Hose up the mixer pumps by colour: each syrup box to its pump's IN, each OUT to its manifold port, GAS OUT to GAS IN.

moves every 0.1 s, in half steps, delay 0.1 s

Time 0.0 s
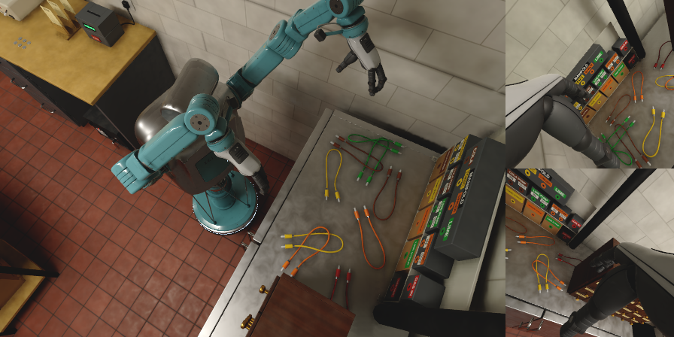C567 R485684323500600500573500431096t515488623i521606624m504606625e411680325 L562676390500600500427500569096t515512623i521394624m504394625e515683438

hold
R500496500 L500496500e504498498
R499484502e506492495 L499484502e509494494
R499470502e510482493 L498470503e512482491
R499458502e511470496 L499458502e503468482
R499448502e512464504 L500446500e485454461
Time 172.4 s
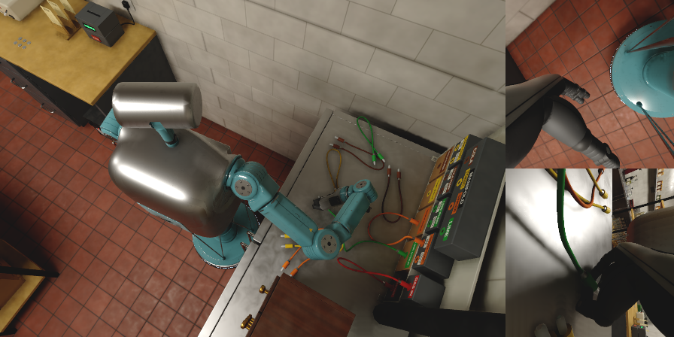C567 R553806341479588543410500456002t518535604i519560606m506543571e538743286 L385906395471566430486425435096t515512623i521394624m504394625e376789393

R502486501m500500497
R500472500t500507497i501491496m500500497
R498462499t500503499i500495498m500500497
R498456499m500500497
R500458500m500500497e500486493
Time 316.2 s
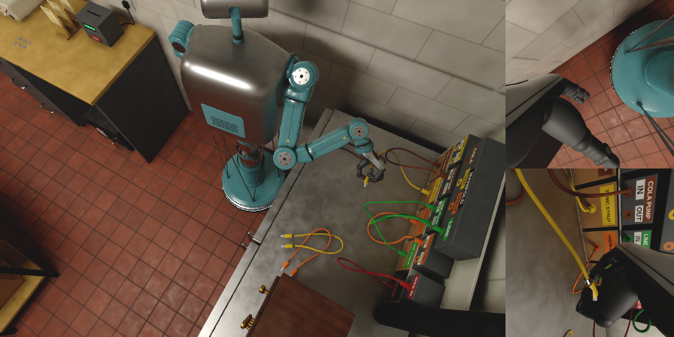C567 R594774352480579442594500467004t517534606i519559608m506545562e519766373 L432906490472566430487425435096t515512623i521394624m504394625e424788489

R537464541501462498500
R538468539501464498500
R541472539501464498500
R541476539501464498500
R542478537501462498500
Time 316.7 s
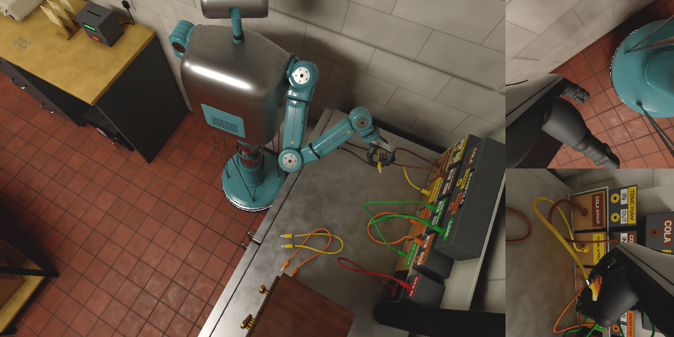C567 R606765362501579439600499500004t518533606i519559608m506545562e524762369 L432906490472566430487425435096t515512623i521394624m504394625e424788489

R543482535501462498500
R545484537501462498500e530502500
R548486536500464500500e538508503
R548488536502464501500e537500498
R549490535503462500500
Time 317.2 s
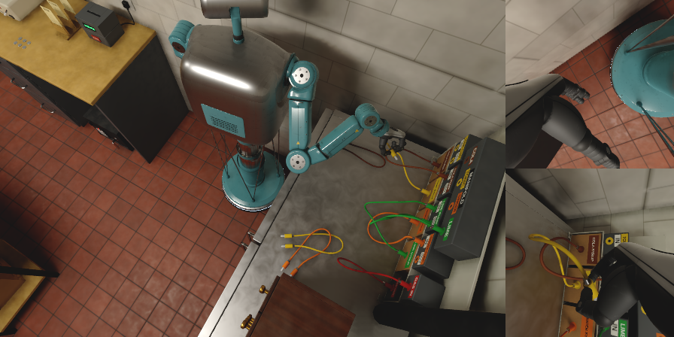C567 R619761372522580444594499534004t518533606i519559608m506545562e533761368 L432906490472566430487425435096t515512623i521394624m504394625e424788489

R550492533503462500500
R552494534502462501500
R555496534502462501500
R557498531502464501500t500508496i501491494
R561502526502464501500t501510496i502490494
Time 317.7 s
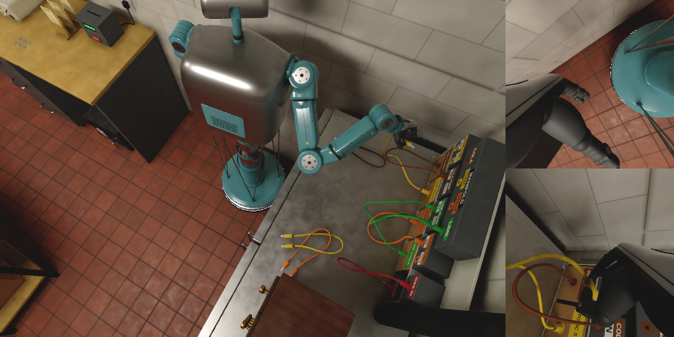C567 R634759382539581456577499564004t517533606i519559608m506545562e543757365 L432906490472566430487425435096t515512623i521394624m504394625e424788489

R562506524502462501500t501511495i502488493
R568508519500462503500t502513494i503487492
R573510513500464503500t502514493i503486491
R578516504500470503500t502515492i503485490
R578518494502478501500t502515493
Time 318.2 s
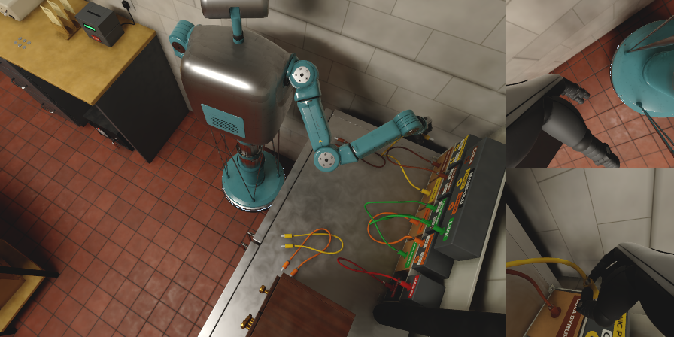C567 R652761387549582471551500586003t517534606i518559608m506545562e558750366 L432906490472566430487425435096t515512623i521394624m504394625e424788489

R572518484502488501500
R561518479500496503500
R535512484
hold
hold
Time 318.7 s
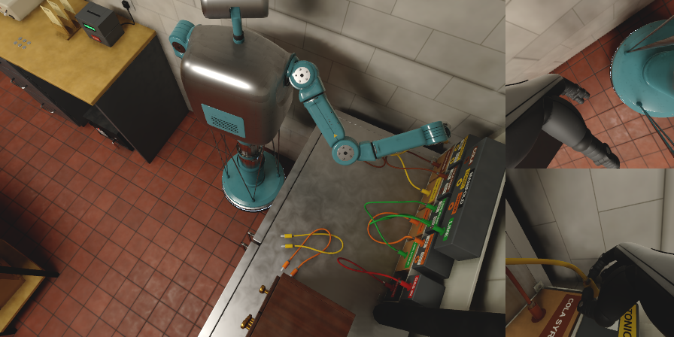C567 R667766383549584476544500590003t516534606i520559608m506545562e569746369 L432906490472566430487425435096t515512623i521394624m504394625e424788489

Rt503510496i501488493
Rt503505498i500492495
Rt502505498
hold
hold
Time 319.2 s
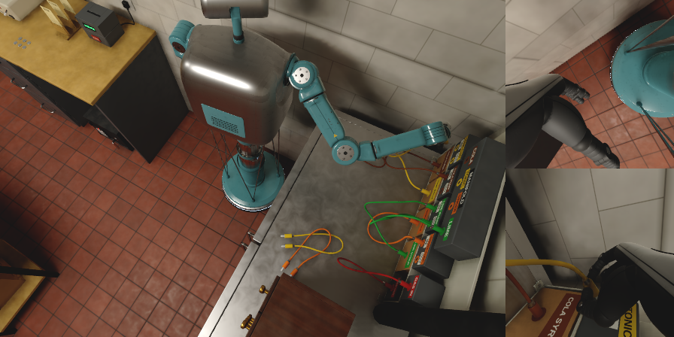C567 R667766383550583476544500590004t517534606i519559608m506545562e568747369 L432906490472566430487425435096t515512623i521394624m504394625e424788489

hold
R507500498507506510500
R512500494511514521500
R514498491513516525500t502507497
R514500488513514522500t502509496i501490494
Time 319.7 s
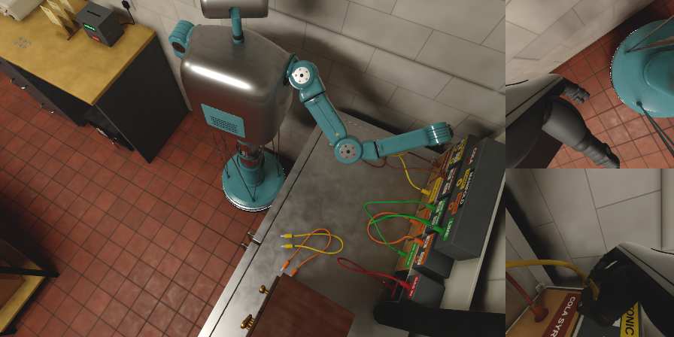C567 R668766383540589478549500587004t517534606i519559608m506545562e574743370 L432906490472566430487425435096t515512623i521394624m504394625e424788489

R514500491509510514500t502510495i501489493
R513500492t502512494i502488492
R512500494t502513494i503487491
R510500493t502515493i503485490
R509498494
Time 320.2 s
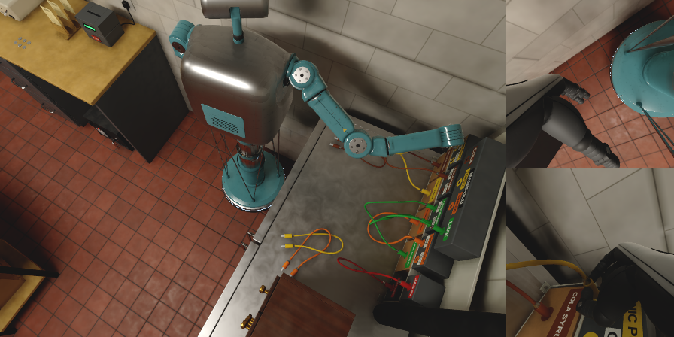C567 R671766380530593481554500584003t517534606i518559608m506545562e579739372 L432906490472566430487425435096t515512623i521394624m504394625e424788489

R509500494t503514493
hold
hold
hold
R508502493t503520489i503480485
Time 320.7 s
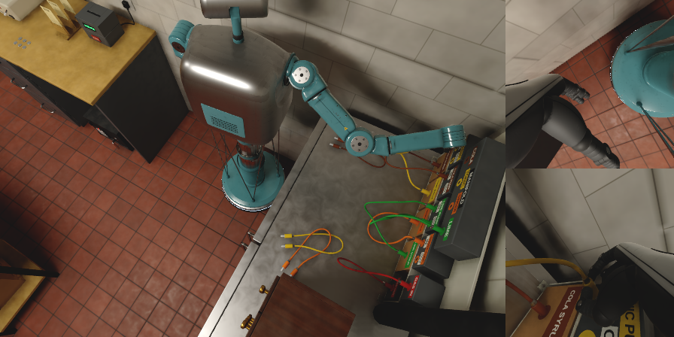C567 R672766380531593481554500584003t519534605i520559608m506545562e579738373 L432906490472566430487425435096t515512623i521394624m504394625e424788489

R510502490t503522487i503478483
R514502488t503523487i504477483
R516502485
R515500484
R517500480t502523486i505477484
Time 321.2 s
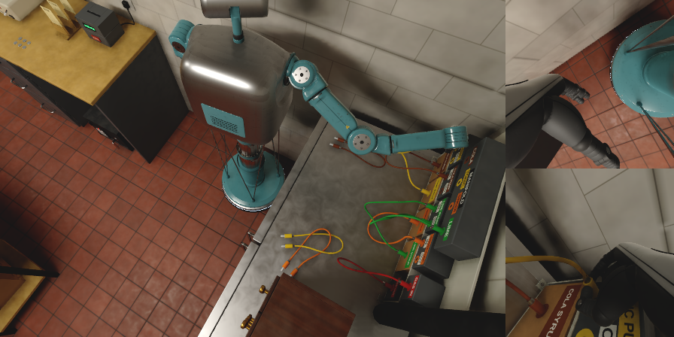C567 R674766379530593481554500584002t519535605i519559608m506545562e582737374 L432906491472566430487425435096t515512623i521394624m504394625e424788489

R520502480
R520502480
R519502482
hold
hold
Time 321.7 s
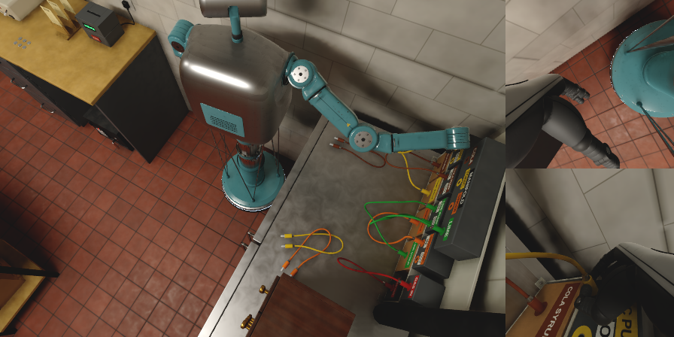C567 R674766378530593481553500585002t521536605i519559608m506545562e583736375 L431906491472566430487425435096t515512623i521394624m504394625e424788489

R508500493500502500500t499519489i504479485
R499500502t499514493i503484491
R497500500t500505498i501494497
R498498499502500501500t501500500i501500500
Rt501499500i500501500
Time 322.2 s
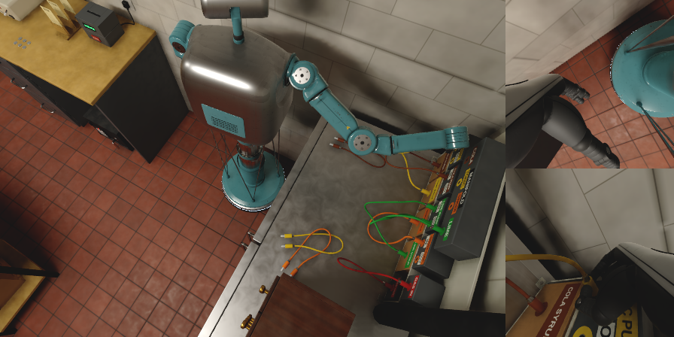C567 R674766378531593480554500584003t520535605i518560609m506545562e581737374 L432906490472566430487425435096t515512623i521394624m504394625e424788489

Rt501498500i500501499
Rt501498499i500501499
Rt500496499i500503499
Rt500496500i500503500
Rt500497500
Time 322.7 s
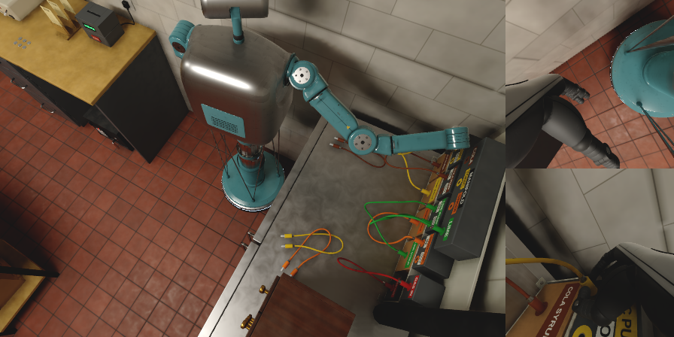C567 R674766378530593481553500585010t522530605i518564608m506545562e581737374 L432906490472566430487425435096t515512623i521394624m504394625e424788489

Rt498500501m500499504
R499502502t497500501i499501500m500499506
R486504509t497500501
R472506517498502499500i499500499m500500506
R478504513m500500505
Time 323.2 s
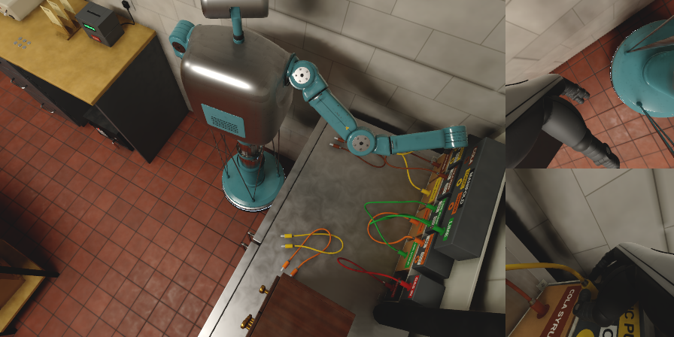C567 R671766380530593480554500584011t519529606i517565608m506544569e578739373 L432906490472566430487425435096t515512623i521394624m504394625e424788489

R491502506t499500500m500499505
Rm500500502
Rt499503500i500497500m500500502
Rt500505500i501495500
hold
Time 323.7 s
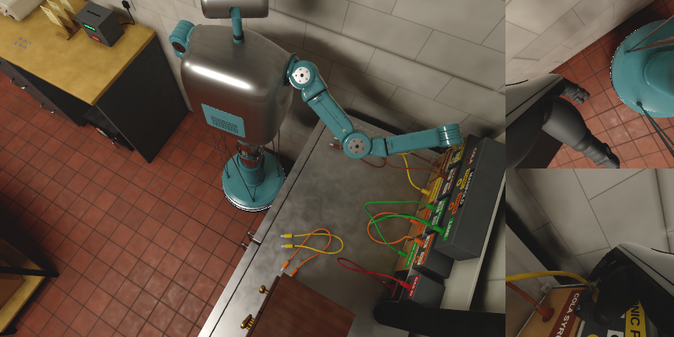C567 R670767381531593480554500584008t517531606i518564608m506544574e577740372 L432906490472566430487425435096t515512623i521394624m504394625e424788489

Ri500495500
Rt500497500i500495500
Ri501495500
Ri501495500
Ri501495500
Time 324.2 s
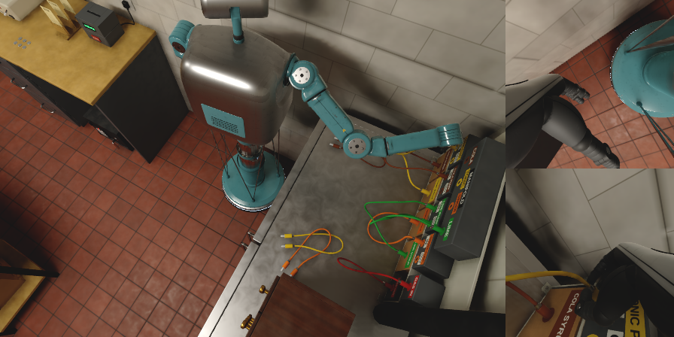C567 R670767381531593480554500584004t518530606i519555608m506544574e577740372 L432906490472566430487425435096t515512623i521394624m504394625e424788489

Ri500497500
Rt500504499i500498498m500500499
Rt501509496i501494495m500500497
Rt501513495i502491493
Rt501512495i502489494m500500497
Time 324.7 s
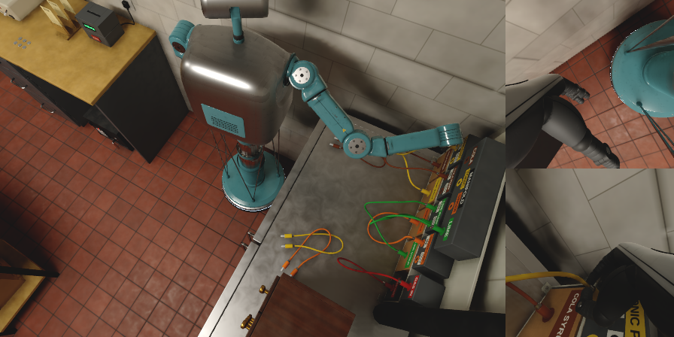C567 R670767381530593480554500584000t518534605i519553607m507544572e577740372 L432906490472566430487425435096t515512623i521394624m504394625e424788489

R504498498i502488493m500500497
R508498496t501512494i502487493m500500497
R510498493t501513493i502486491m500500497
R516498489t501514493m500500497
R521498489m500500497
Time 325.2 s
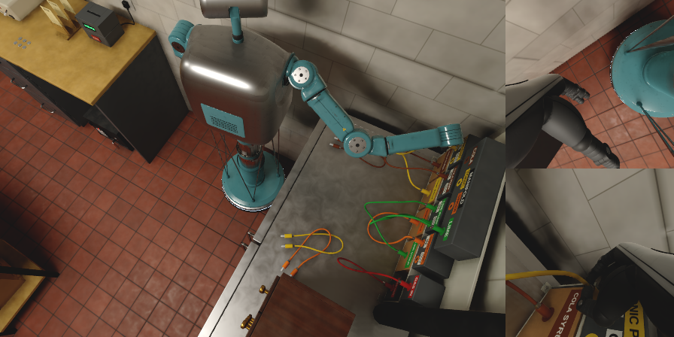C567 R670766381530593480554500584000t518535605i520553608m507544568e578740372 L431906491472566430487425435096t515512623i521394624m504394625e424788489

R522498487m500500497
R524500485
R519504484m500501498
R515504486
R514506485501502498500
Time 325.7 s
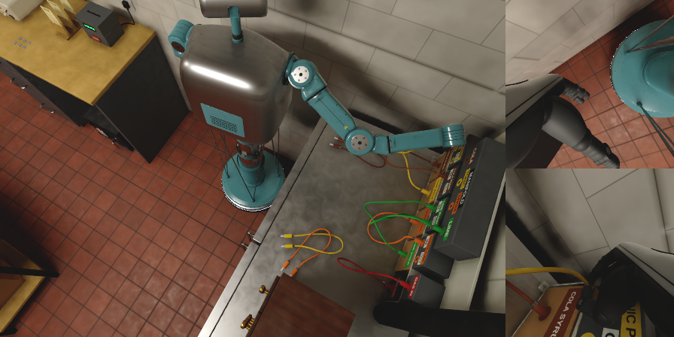C567 R672766381530593480554500584000t519535605i520553608m507545564e580738374 L431906491472566430487425435096t515512623i521394624m504394625e424788489

hold
hold
R508502493t501512494i502488492
R501500498t500504500i500498497m500499504
R500500500500500500500t499495501i499510499m500500506
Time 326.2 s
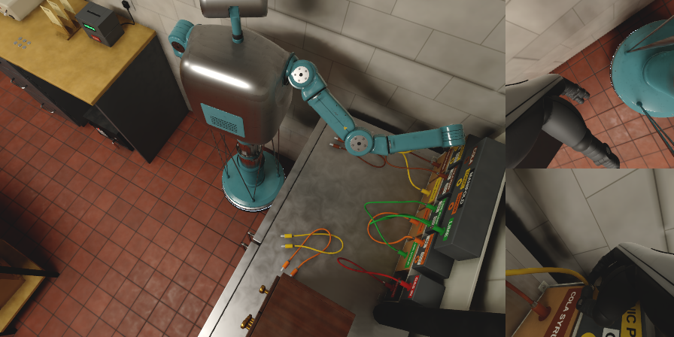C567 R672766381531593480554500584000t518535605i519554608m507545564e579739373 L432906491472566430487425435096t515512623i521394624m504394625e424788489

R500498500t499491502i498514500m500498508
R496486505t499490502i498514500m500499506
R490474507t499494500i498508500m500500505
R487462508t500498499i500502500e503502502
R488456506t500500499i500499500e506500505
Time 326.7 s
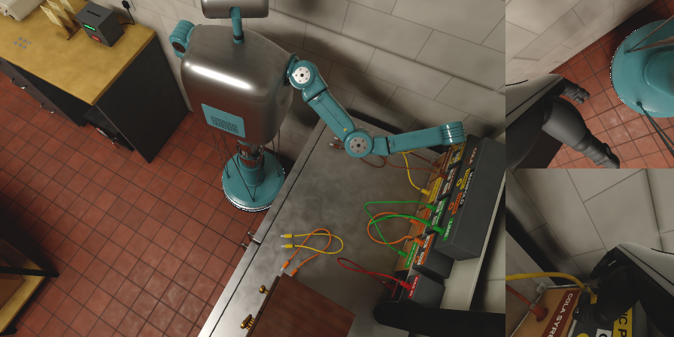C567 R670762381531593480554500584016t517526607i517569607m507544573e578739372 L432906490472566430487425435096t515512623i521394624m504394625e424788489

R494470505
R497490500
hold
R500500500
B499500500
B492505498
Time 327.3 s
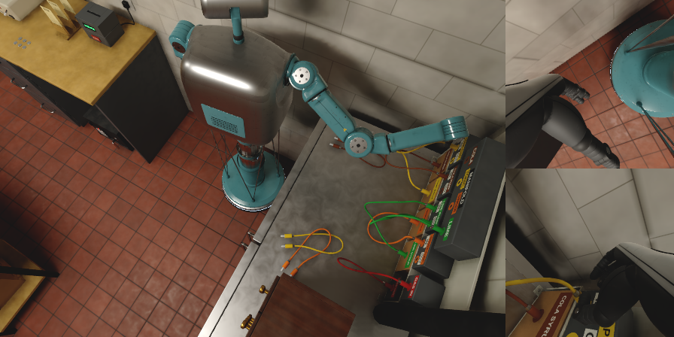C567 R669757382531593480554500584015t517526606i517568607m507544574e579739373 L432906490472566430487425435096t515512623i521394624m504394625e423789488

B480514496
B468521494
B463524493
B466523493
B476517495
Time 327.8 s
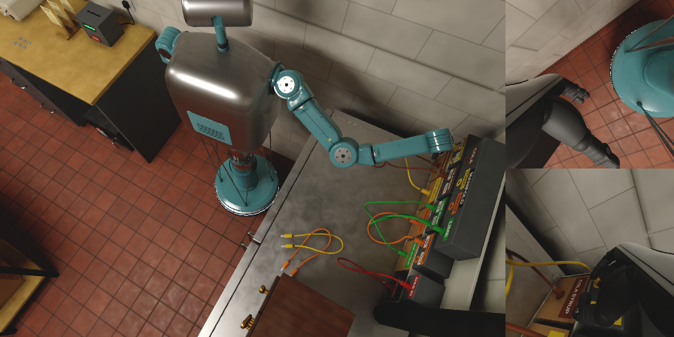C567 R651757367531593480556500583015t517526606i517568607m507544574e561739361 L416906481471566431486425435096t515512623i521394624m504394625e408789480

B489507498
hold
hold
hold
hold
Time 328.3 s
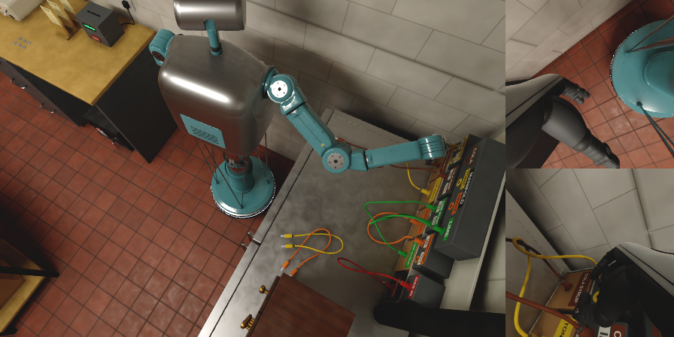C567 R649757366530593480556500583015t517526606i517568607m507544574e559739359 L414906480470566431486425435096t515512623i521394624m504394625e405789478

hold
hold
hold
R468496516t500501500i500499500
R431492531502500501500t500505499i501495499m500500498
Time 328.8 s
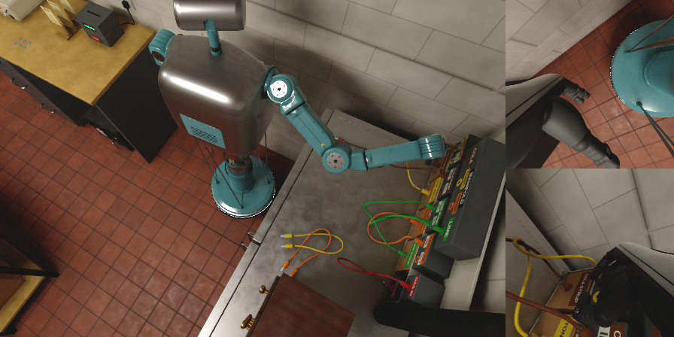C567 R648757366530593480556500583015t517526606i517568607m507544574e559739359 L414906480470566431486425435096t515512623i521394624m504394625e405789478

R414494538506498509500t500502500i500498500m500499500
R411502538513496520500t500506498i501494498m500500498
R414510538518496526500t500499501i500501501m500500501
R418518536520496530500
R422522534520494533500
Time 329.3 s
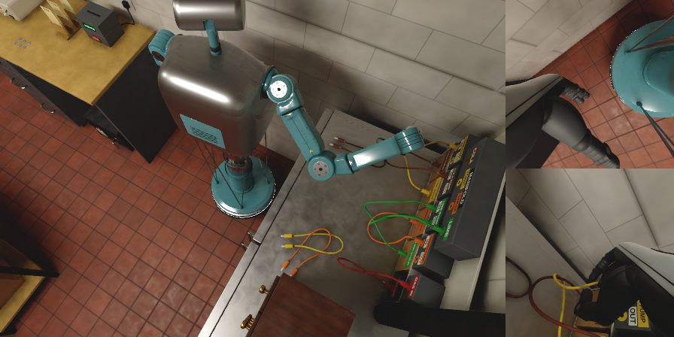C567 R623758377515598491554500584010t517529606i518565607m507544574e546748355 L414906480470566431486425435096t515512623i521394624m504394625e405789478

R426526532520494533500
R429530531520494533500
R433532529519494534500
R435536529517496533500e476518499
R438540529519496532500e468512493
